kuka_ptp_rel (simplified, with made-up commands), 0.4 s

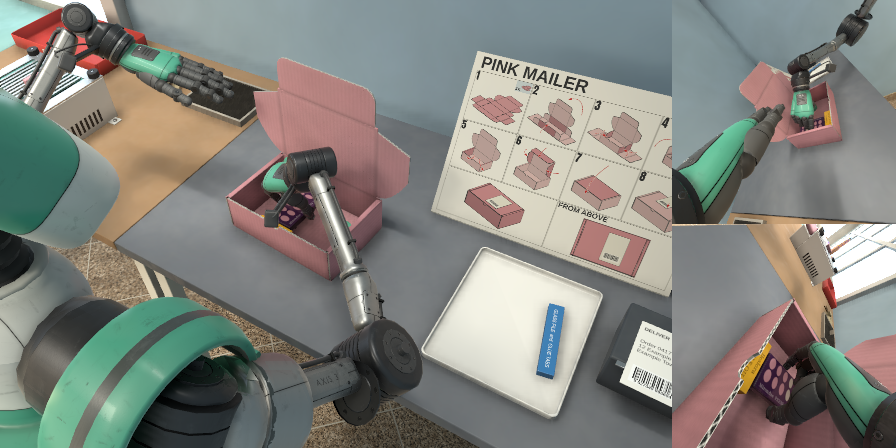R joints 59 19 -52 90 56 -66 -41, 561 43 18, 33 -3 -94, 8 100 0, 40, tips 14 9 125, 15 85 126, 6 44 70, -10 40 62, -21 40 56. L joints 50 44 -7 93 93 -94 -45, 531 257 181, 8 -23 -97, -33 91 -25, 29, tips 56 -104 74, 27 -143 97, 4 -154 102, -18 -145 97, -40 -124 85. Torso joints 196. Base. Camera -38 -479 783, 57 40 -72, 54 -84 -5

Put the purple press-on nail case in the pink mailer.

R: PTP_REL {A1 1.16, A2 0.39, A3 0.74, A4 1.45, A5 0.70, A6 -1.90, A7 0.96}
R: GRIP(51.0)
R: SET_thumb({thumb_x -0.2, thumb_y -6.8, thumb_z -0.7})
R: SET_index({index_x -0.2, index_y 6.3, index_z -0.4})
R: SET_middle({middle_x 0.5, middle_y 0.1, middle_z 2.5})
R: SET_ring({ring_x 0.1, ring_y -0.1, ring_z 1.3})
R: SET_little({little_x -0.4, little_y -1.0, little_z 1.0})
L: PTP_REL {A1 -0.12, A2 0.07, A3 0.12, A4 0.20, A5 0.07, A6 0.01, A7 0.07}
L: GRIP(29.0)
